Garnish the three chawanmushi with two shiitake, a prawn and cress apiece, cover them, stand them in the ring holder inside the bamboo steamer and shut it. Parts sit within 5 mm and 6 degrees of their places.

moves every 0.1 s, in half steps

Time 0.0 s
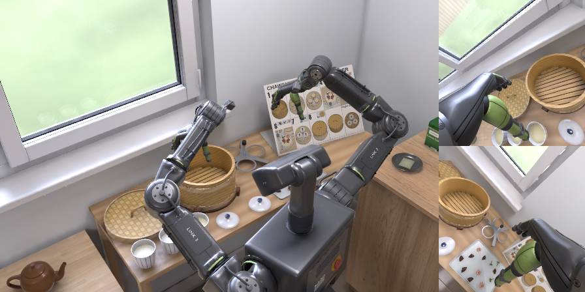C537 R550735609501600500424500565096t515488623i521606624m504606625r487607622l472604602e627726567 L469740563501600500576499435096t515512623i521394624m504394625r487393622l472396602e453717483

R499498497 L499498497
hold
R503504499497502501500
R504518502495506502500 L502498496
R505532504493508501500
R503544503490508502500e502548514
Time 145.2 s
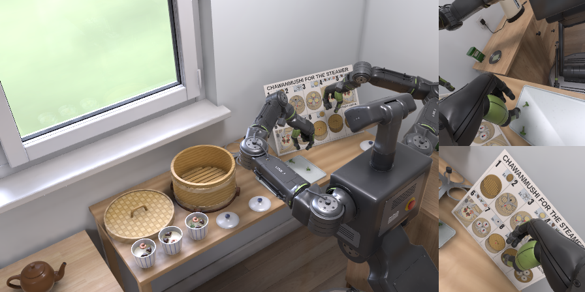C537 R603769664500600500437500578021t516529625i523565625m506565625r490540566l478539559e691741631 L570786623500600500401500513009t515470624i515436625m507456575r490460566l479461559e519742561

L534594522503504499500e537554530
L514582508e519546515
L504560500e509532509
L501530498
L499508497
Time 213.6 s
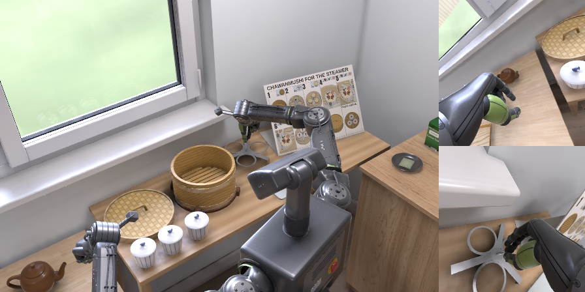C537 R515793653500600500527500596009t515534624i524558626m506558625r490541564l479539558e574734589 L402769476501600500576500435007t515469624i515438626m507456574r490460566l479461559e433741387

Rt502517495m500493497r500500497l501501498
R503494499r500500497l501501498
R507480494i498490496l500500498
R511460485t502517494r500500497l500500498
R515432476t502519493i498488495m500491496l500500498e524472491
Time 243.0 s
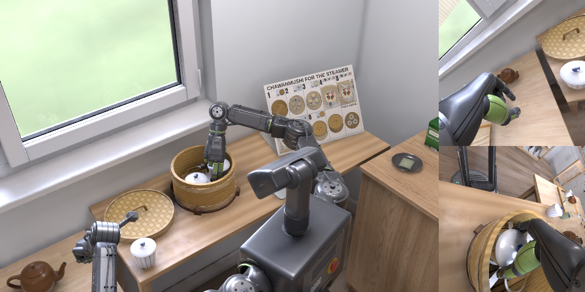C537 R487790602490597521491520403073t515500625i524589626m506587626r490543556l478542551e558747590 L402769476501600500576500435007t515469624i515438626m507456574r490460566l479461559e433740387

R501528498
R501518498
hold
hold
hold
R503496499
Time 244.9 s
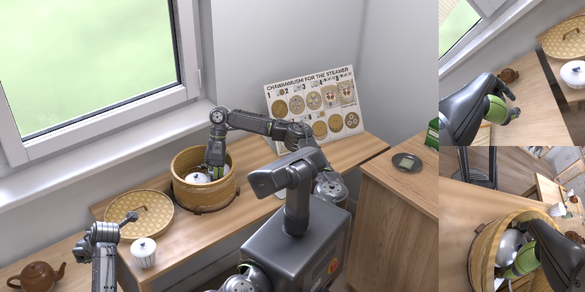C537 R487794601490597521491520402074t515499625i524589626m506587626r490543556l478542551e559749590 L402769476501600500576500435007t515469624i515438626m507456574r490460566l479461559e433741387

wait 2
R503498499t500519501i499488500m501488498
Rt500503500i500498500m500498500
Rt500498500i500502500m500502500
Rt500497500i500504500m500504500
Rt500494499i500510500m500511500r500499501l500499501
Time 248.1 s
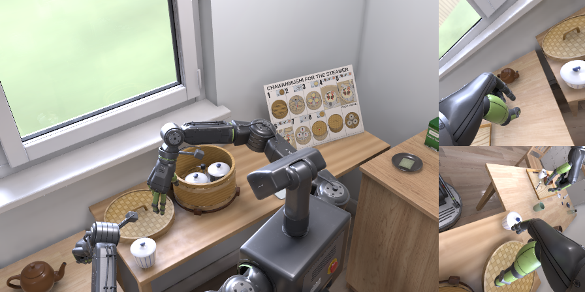C537 R444771542499597525456522413096t515488623i524606624m506607625r490540566l478539560e523733572 L402769476501600500576500435007t515469624i515438626m507456574r490460566l479461559e433741387

R436506408499516502500e436492438
R437512410499516502500e438492433
R443530417499514502500e444506435
R455558434501512503500e455524449
R470574456501508503500e467532466
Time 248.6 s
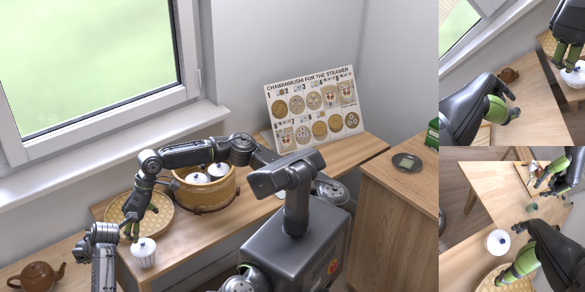C537 R427779518502597525445522420096t515488623i524606624m506607625r490540566l478539560e507734555 L402769476501600500576500435007t515469624i515438626m507456574r490460566l479461559e433741387

R486566478499504502500
R498546495
R502520501
hold
R503498499
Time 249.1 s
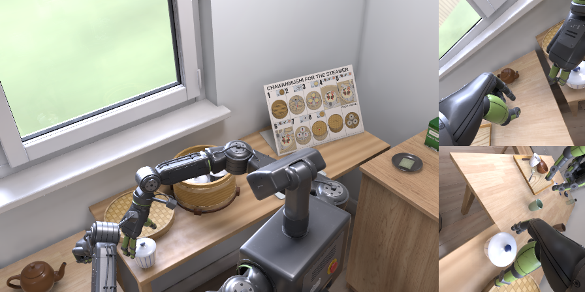C537 R425790516502597524443521421096t515488623i524606624m506607625r490540566l478539560e505740554 L402769476501600500576500435007t515469624i515438626m507456574r490460566l479461559e433741387

hold
hold
hold
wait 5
R502512501
R501526503500502500500
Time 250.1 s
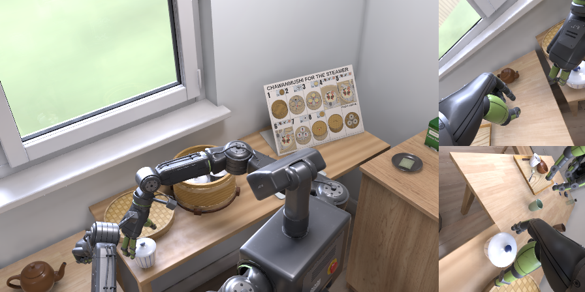C537 R425791516502597524443521421096t515488623i524606624m506607625r490540566l478539560e505741554 L402769476501600500576500435007t515469624i515438626m507456574r490460566l479461559e433741387

R502536501
R502538501
R502536501
R503532499t500510501i500492501m500494500
R504518500
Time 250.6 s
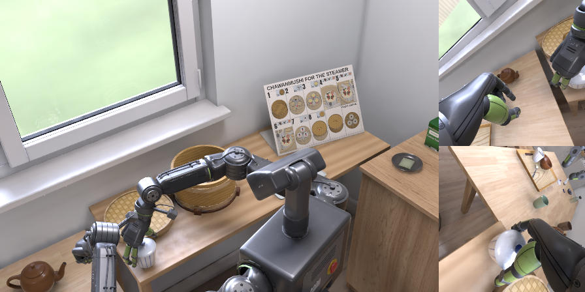C537 R425802516502597524443521421096t515490623i524604625m506605625r490540566l478539560e504746554 L402769476501600500576500435007t515469624i515438626m507456574r490460566l479461559e433741387

Ri500493501m500494500
Rt500506500i500494500m500494500
Rt500507500i500495500m500494500
Rt500507500i500495500m500494500
Rt500504500i500495500m500494500
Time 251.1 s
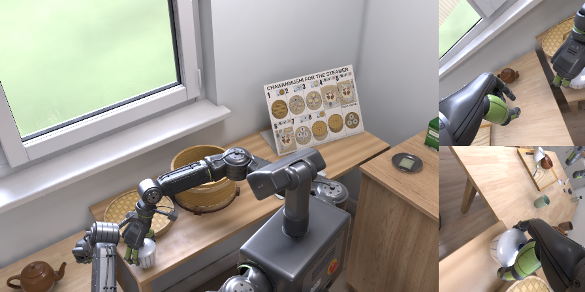C537 R425803516502597524443521421077t515502624i524593625m506595625r490540566l478539560e504747555 L402769476501600500576500435007t515469624i515438626m507456574r490460566l479461559e433741387

Rt500501500i500499500m500494500
Rm500495500
Rt500504500i500499500m500499500
Rt500518500i499492500m500494500r500500498l500500499
Rt501532497i499485500m500487499r500500497l501500497
Rt502540494i498480500m500481498
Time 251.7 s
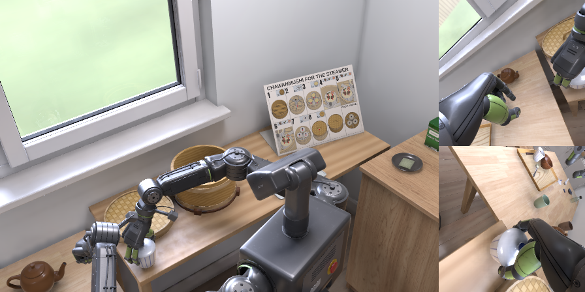C537 R425802516502597524443521421071t515506624i524592625m506591625r490540564l478539559e504747555 L402769476501600500576500435007t515469624i515438626m507456574r490460566l479461559e433741387

Rt502537495i498479500r500500497l501501497
R503494499t502537494i498477499m500479497r500500497l501501497
R503476499
R502452501r500500497l500500498e499468493
R504420502
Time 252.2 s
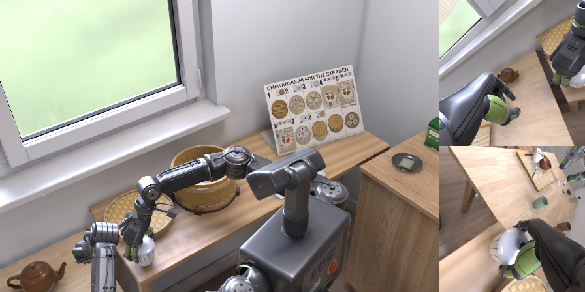C537 R425798516502597524443521421069t515507624i524592625m506591625r490540560l479540554e505744554 L402769476501600500576500435007t515469624i515438626m507456574r490460566l479461559e433741387

R506394505r500501497l500500498
R511386518500502500500
R518392537500504500500
R528410565500508500500r499501499l500501499e531456525
R537430584500510500500e540462538
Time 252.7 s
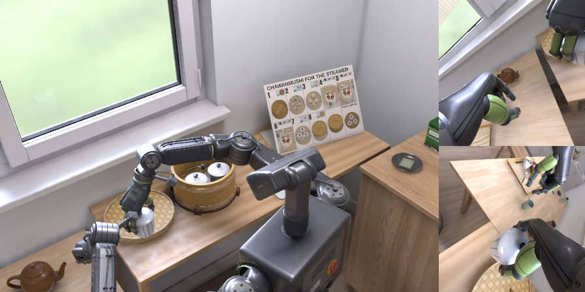C537 R428771524503597524440521423069t515507624i524592625m506591625r490541557l479540552e509731557 L402769476501600500576500435007t515469624i515438626m507456574r490460566l479461559e433741387

R543454599500512500500
R546472606500512500500r500501499l500501499
R546482608500512500500
R546484608500512500500e548498544
R546484606501512498500e550494536
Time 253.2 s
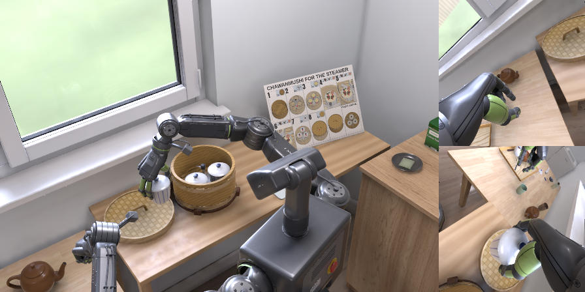C537 R440764553506597524431521430069t515507624i524592625m506591625r490542556l478542551e524728571 L402769476501600500576500435007t515469624i515438626m507456574r490460566l479461559e433740387

R546484606500514500500
R546484606500514500500
R546484608500512500500
R546484608500512500500
R547484609500512500500e526496512
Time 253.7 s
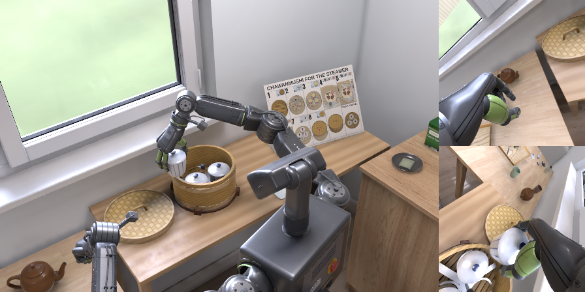C537 R452760583509597522423521439069t515507624i524592625m506591625r490542556l478542551e535729579 L402769476501600500576500435007t515469624i515438626m507456574r490460566l479461559e433741387

R548484607500512500500e519492506
R545486604503514499500e508496501
R541506595503512499500e504506502
R534530581500510500500e505518504
R523542552e507524508
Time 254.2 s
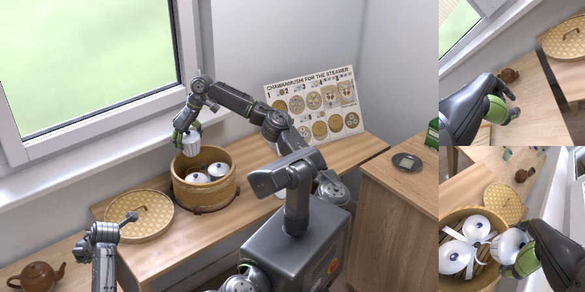C537 R463762611511597521417521449069t515507624i524592625m506591625r490542556l478542551e538730581 L402769476501600500576500435007t515469624i515438626m507456574r490460566l479461559e433741387

R511540520e509522509
R504522502502500501500t504537494r500501499
hold
hold
hold
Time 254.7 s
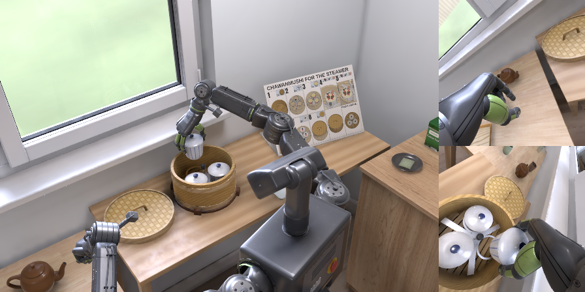C537 R465768613511597522416521449069t516507624i524592625m506591625r490543556l478542551e540733583 L402769476501600500576500435007t515469624i515438626m507456574r490460566l479461559e433740387

hold
hold
R503512499
R504528500
R504546500t501537493
R502556501
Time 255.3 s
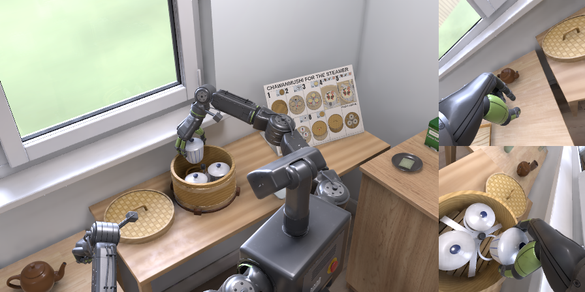C537 R465774613511597522416521449069t516507624i524592625m506591625r490543556l478542551e542737584 L402769476501600500576500435007t515469624i515438626m507456574r490460566l479461559e433740387

R503562499
R503560499
R503550499e505518504
R503536499e501514503
R503528499e504516502
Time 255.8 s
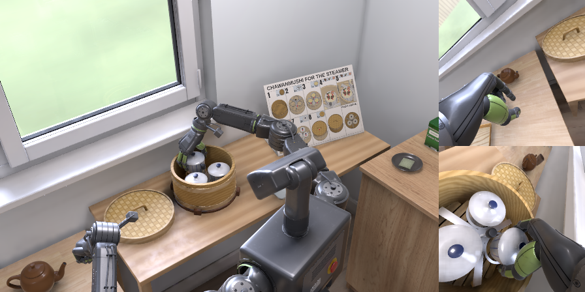C537 R465790614511597522417521449069t515508624i524592625m506591625r490543556l478542551e544744586 L402769476501600500576500435007t515469624i515438626m507456574r490460566l479461559e433741387

R503524499
R503514499
hold
hold
hold
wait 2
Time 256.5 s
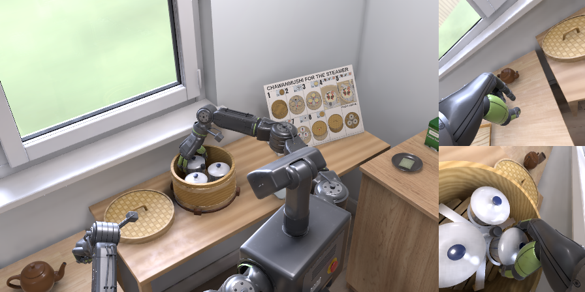C537 R465794614511597522417521449069t515508624i524592625m506591625r490543556l478542551e545746587 L402769476501600500576500435007t515469624i515438626m507456574r490460566l479461559e433740387

R503500499
R503504499
R503504499
R503496499
hold
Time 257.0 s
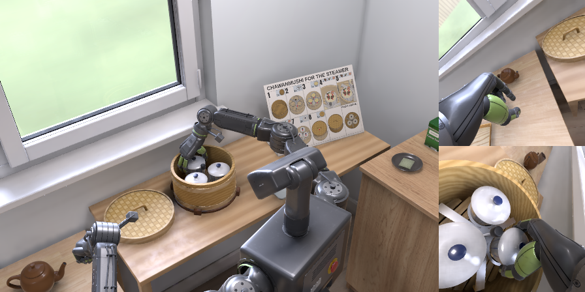C537 R465795613511597521416521449069t515508624i524592625m506591625r490543556l478542551e545747587 L402769476501600500576500435007t515469624i515438626m507456574r490460566l479461559e433740387

hold
hold
hold
hold
R503498499t501521498i499487500m500488498
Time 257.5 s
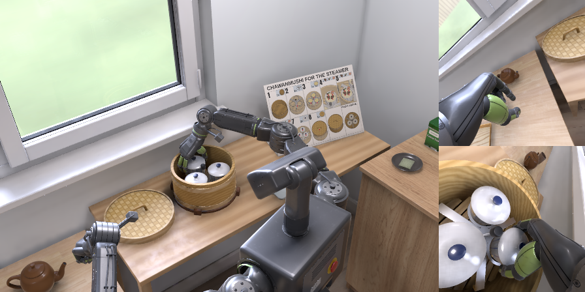C537 R465795614511597521417521449069t515508624i524592625m506591625r490543556l478542551e545746587 L402769476501600500576500435007t515469624i515438626m507456574r490460566l479461559e433740387

Rt500502500i500499500m500499500
Rt500498500i500502500m500502500
Rt500497500i500504500m500504500
Rt500488500i500508500m500509500r500499502l500499501
Rt500484499i499509500m500514500r500499504l500499504
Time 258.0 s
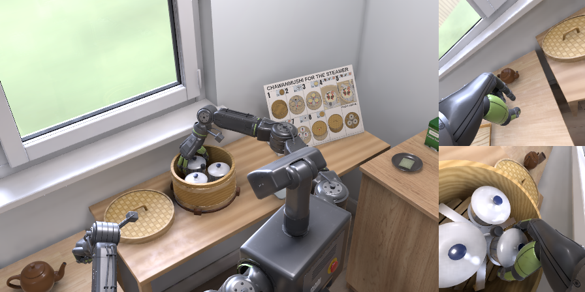C537 R465795614511597521416521449086t515498624i524600625m506599625r490542557l478541551e545747587 L402769476501600500576500435007t515469624i515438626m507456574r490460566l479461559e433740387

Rt500485498i499504500m500509500r500498507l500499503
Rt500494500i499502500m500502500l501499505
Rt500500501r500500503
Ri500501500r500500502l500500503
R503488499t500502501r500500502l500500502
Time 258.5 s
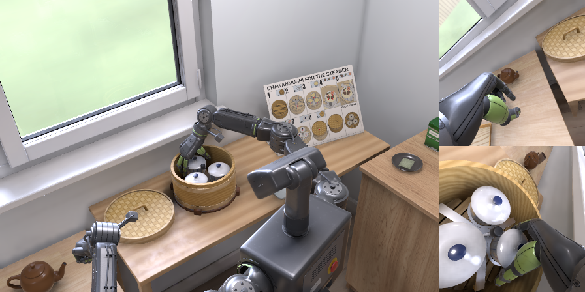C537 R465794613511597521417521449096t515489623i523604625m506604626r490541563l478540557e545747587 L402769476501600500576500435007t515469624i515438626m507456574r490460566l479461559e433740387

R503466499r500500502l500500502
R503442499r500500502
R503424499
R502416495495500502500l501499501
R508414486483500508500
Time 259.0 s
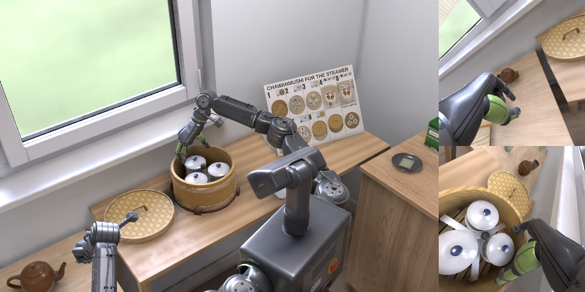C537 R465777612510598518416518449096t515490624i523603625m506604626r490541566l479539559e543740585 L402769476501600500576500435007t515469624i515438626m507456574r490460566l479461559e433740387

R513422482475500513500t500512501i500490501m500490500
R515442481471500515500t500513501i500489501m500489500e512488503
R512464483477500512500t500512500i500490500m500489500
R508484493489500506500t500501500i500502499m500499500
R503496497t500513500i500495500m500493499r500500498l500501498
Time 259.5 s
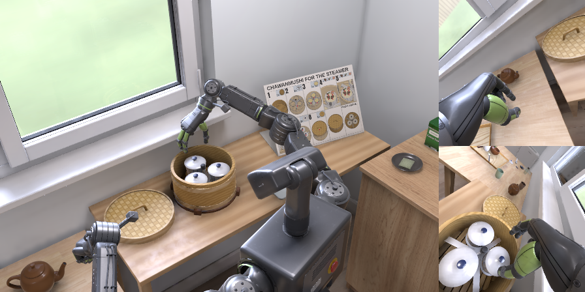C537 R467766608500600500415500447076t515503625i523594626m506593626r490541566l479539560e546737586 L402769476501600500576500435007t515469624i515438626m507456574r490460566l479461559e433740387

Rt500501500i500498500m501497500r500499500l500501500
Rr500500501l500500501
Rt500501500i500499500m500498500r500500501l500500501
R498490495500504500500t500498500m500501500
R490474489500510500500m500501500
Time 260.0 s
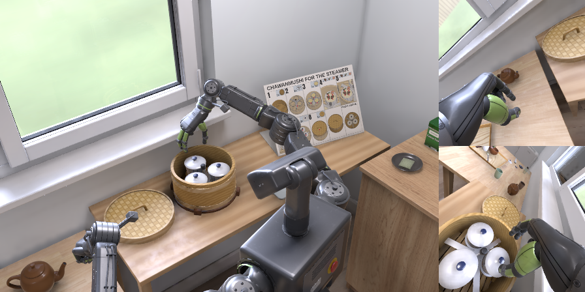C537 R466764607500600500414500449067t515507625i523589626m506589625r490540566l479539560e546737586 L402769476501600500576500435007t515469624i515438626m507456574r490460566l479461559e433740387

R471474476500526500500t500507499i500493499m500490500
R445496456501548498500i500491499m500488500
R428516441501564498500t500509500i500490500m500488500
R420524435500568500500t500511500i500488500m500488500e488484492
R419528433499570502500t500510500i500489500m500495500e472474483
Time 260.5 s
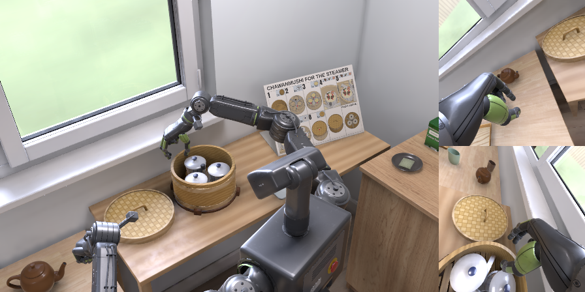C537 R448767594502600500400502498040t515519625i523575626m506573626r490540566l479539560e545734585 L402769476501600500576500435007t515469624i515438626m507456574r490460566l479461559e433740387

R419528433501570503500i500495500m500494500e455470473
R419526433501570503500t500503500i500496500m500498500
R419526433500570500500i500499500
R420532433500570500500t500509498i500494499m500494498r500500498l500500498
R420542435502570501500t500501500i500499500m500499500r499500500l500499500
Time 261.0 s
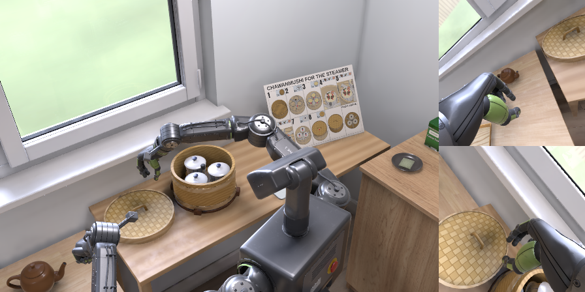C537 R425775576500600499420501560025t515527624i523568625m506567625r490540565l479540559e525727572 L402769476501600500576500435007t515469624i515438626m507456574r490460566l479461559e433740387

R430556442502562501500m500501500r500500501e393518406
R446576454500550500500l500500501e412544417
R465582471500534500500e436568443
R484572486502516501500e466564474
R499548497502506501500e488540492
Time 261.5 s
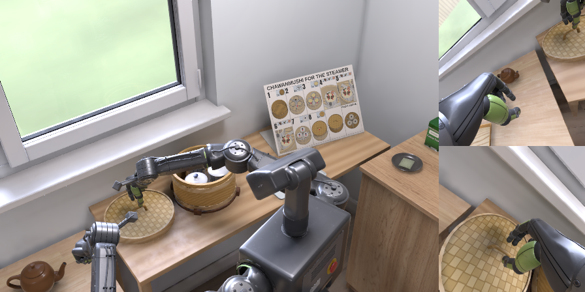C537 R414795567500600500444500583030t515524624i523569625m506570625r490540566l478539560e506739555 L402769476501600500576500435007t515469624i515438626m507456574r490460566l479461559e433740387

R504520500e496520498
hold
hold
R503498499
R500504500
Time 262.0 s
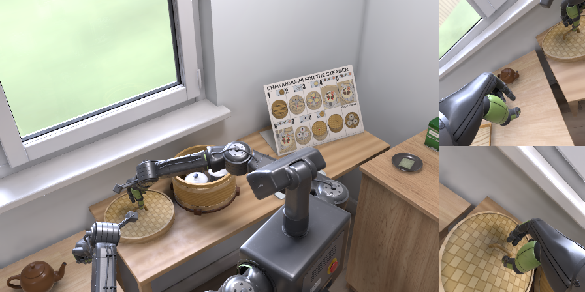C537 R414796567500600500444500583030t515524624i523569625m506570625r490540566l478539560e505742555 L402769476501600500576500435007t515469624i515438626m507456574r490460566l479461559e433740387

R498518505500498500500
R497528507e495534496
R498530504e493544497
R502524501e496534498
R504510502
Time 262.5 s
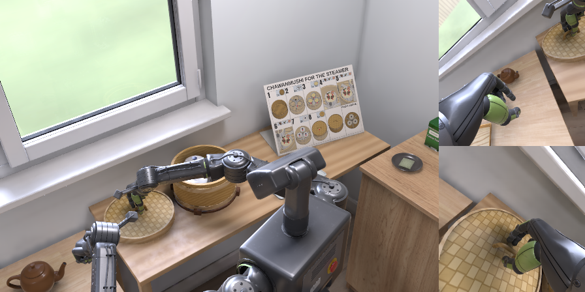C537 R413803567500600500443500582030t515524624i523569625m506570625r490540566l478539560e504749554 L402769476501600500576500435007t515469624i515438626m507456574r490460566l479461559e433740387

hold
R503498499
Rt500506500i500495500m500495500
hold
Rt500506500i500495500m500495500
Rt500505500i500495500m500495500
